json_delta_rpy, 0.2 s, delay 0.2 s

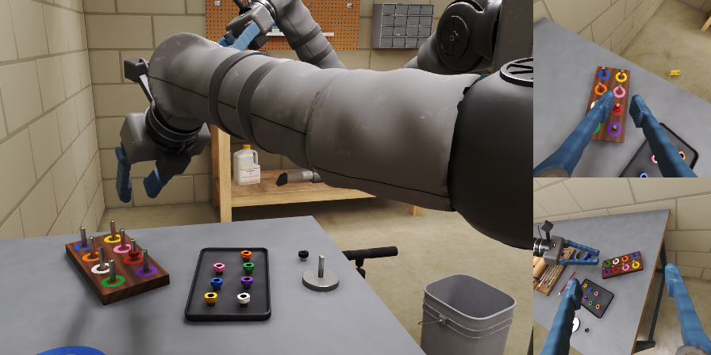R 415 -529 1154, 73 40 -55, 33 -92 -24, 124. L 573 -310 997, 23 -70 -68, -96 -28 -4, 24. Camera 610 348 1208, -32 -90 -30, -94 34 0

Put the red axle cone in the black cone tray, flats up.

{"left": {"position": {"x": 1.4, "y": -3.3, "z": -6.4}, "rotation": {"roll": 0.5, "pitch": 0.7, "yaw": 0.1}}}
